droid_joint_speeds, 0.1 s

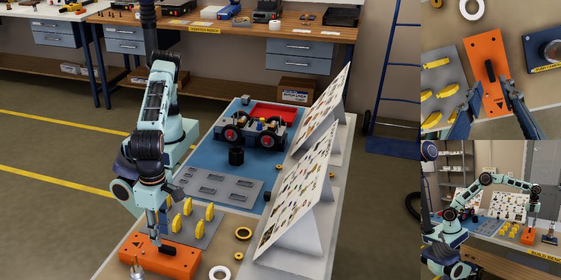R joints 55 42 -18 64 13 76 -72, 293 -549 106, 0 1 -100, 1 -100 -1, 35. Torso joints 245. Base. Camera 718 -1201 848, -33 79 -51, 93 37 -3

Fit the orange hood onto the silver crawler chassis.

[-0.01, 0.12, 0.01, 0.02, 0.03, -0.14, 0.09, 0.75, -0.001, 0.000, 0.000, 0.00]
